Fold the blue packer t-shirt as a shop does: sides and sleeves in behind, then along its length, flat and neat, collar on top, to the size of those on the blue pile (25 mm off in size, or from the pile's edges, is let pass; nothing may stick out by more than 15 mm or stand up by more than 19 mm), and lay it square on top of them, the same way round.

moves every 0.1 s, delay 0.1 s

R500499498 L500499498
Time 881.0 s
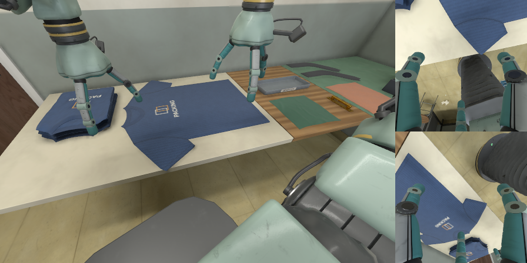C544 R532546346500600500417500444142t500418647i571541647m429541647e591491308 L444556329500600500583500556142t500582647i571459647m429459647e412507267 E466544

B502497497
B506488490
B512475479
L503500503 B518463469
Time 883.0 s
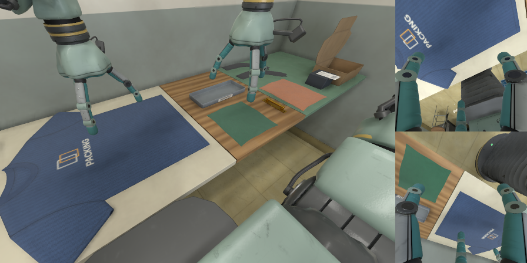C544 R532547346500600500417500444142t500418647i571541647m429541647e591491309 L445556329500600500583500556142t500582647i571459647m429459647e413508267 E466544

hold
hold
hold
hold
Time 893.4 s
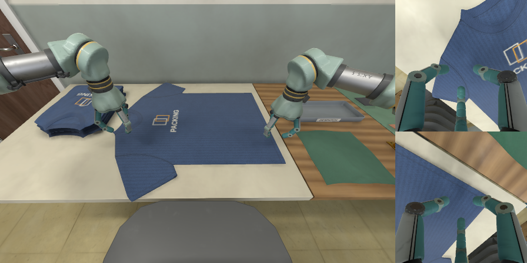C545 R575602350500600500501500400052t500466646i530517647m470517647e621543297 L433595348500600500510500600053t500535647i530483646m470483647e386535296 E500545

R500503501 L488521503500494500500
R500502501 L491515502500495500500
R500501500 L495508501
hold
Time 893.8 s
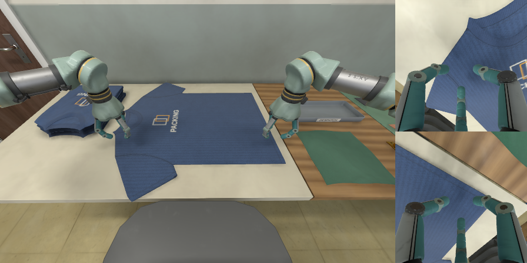C545 R575604351500600500501500400052t500466646i530517647m470517647e621544297 L428604349500600500500500600053t500535647i530483646m470483647e383541295 E500545

hold
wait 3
R501499499 L500498498
L500497498
hold
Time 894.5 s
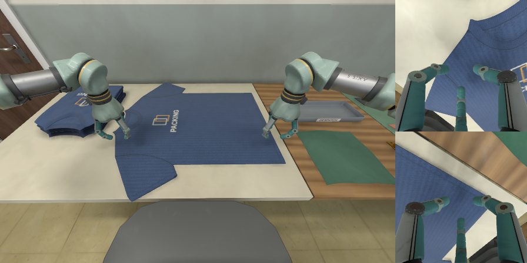C545 R575604351500600500501500400052t500466646i530517647m470517647e621544297 L428604350500600500500500600053t500535647i530483646m470483647e383541295 E500545

hold
hold
R500503499 L500503499
R500507500 L501507499
R500512500 L501513499
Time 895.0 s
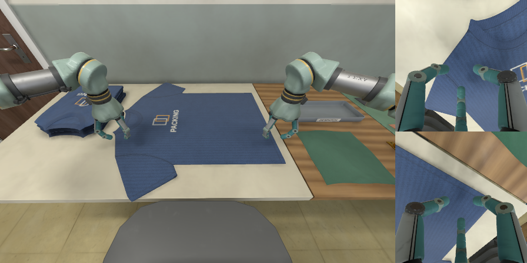C545 R575605351500600500501500400052t500466646i530517647m470517647e621544297 L428604350500600500500500600053t500535647i530483646m470483647e383541295 E500545

R500514501500501501500 L501515500
R499516501 L501517500
R499516501 L501517500
R499515501 L501515499
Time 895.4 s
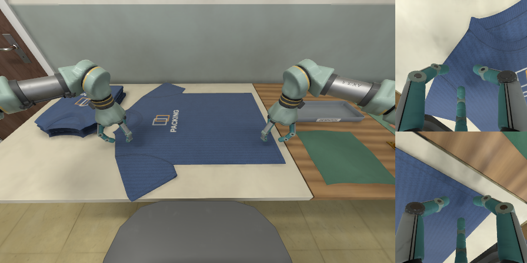C545 R575610352500600500500500400052t500466646i530517647m470517647e621547298 L428610350500600500500500600053t500535647i530483646m470483647e383544295 E500545

R500512501 L501512499
R500507500
hold
L500499499
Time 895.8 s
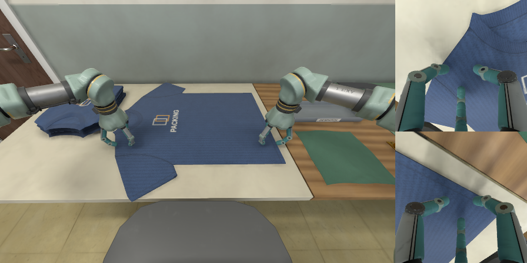C545 R575615352499600500500500400052t500466646i530517647m470517647e621550298 L429615350500600500500500600053t500535647i530483646m470483647e384546296 E500545

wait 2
R500499499 L500500499
R500501499 L500501499
R500502499 L500502499
R500503499 L500503499
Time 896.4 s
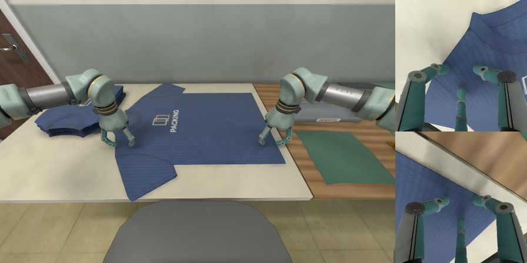C545 R575615352499600500500500400052t500466646i530517647m470517647e620550298 L429615350500600500500500600053t500535647i530483646m470483647e384547296 E500545

R500503499 L500503499
R500503499 L500504499
R500503499 L500503499
R500503499 L500503499
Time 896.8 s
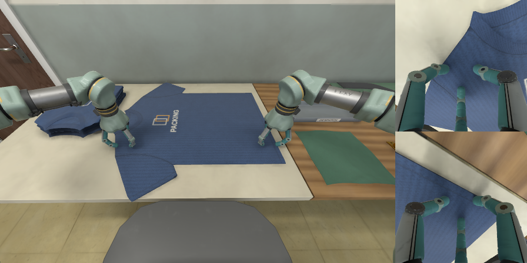C545 R575617352499600500500500400052t500466646i530517647m470517647e620551298 L429617350500600500500500600053t500535647i530483646m470483647e384547296 E500545

R500503499 L500503499
R500503499 L500504499
R500503499
hold
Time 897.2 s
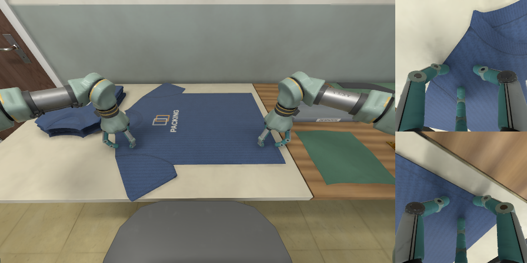C545 R575618352499600500500500400052t500466646i530517646m470517646e620552299 L429618350500600500500500600053t500535647i530483646m471483646e384548296 E500545

hold
Rt500504500i497498500m504498500 Lt500495500i496502500m503502500
R500503499
Rt500504500 Lt500495500
Rt500504500i497498500m504498500 Lt500495500i497502500m503502500
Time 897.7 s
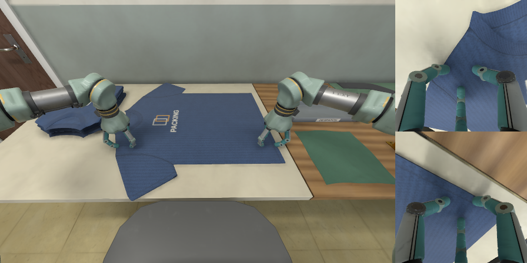C545 R575618353500600500500500400047t500469646i528516646m472516646e620552299 L429618351500600500500500600047t500531647i527484646m472484646e384548297 E500545

Rt500504500i497498501m504498500 Lt500495500i497502500m503502500
R500502499t500504500 Lt500495500i497502500
Rt500504500i497498501m504498500 Lt500495500i497502501m503502501
R500503499t500504500i497498500m504498500 Lt500495500i497502500
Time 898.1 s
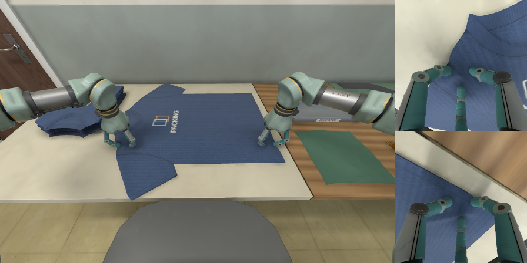C545 R575618353499600500500500400041t500472646i525514646m475515646e620552299 L429618351500600501500499600041t500527647i525486646m474485646e384548297 E500545

Rt500504500i496498500m504498500 Lt500495500i496502500m503502500
Rt500504500m504498500 Lt500495500i496502500m504502500
Rt500504500i497498501m504498500 L499503499t500495500i496502500m504502500
Rt500504500i497498501m504498500 Lt500495500i496502500m504502500
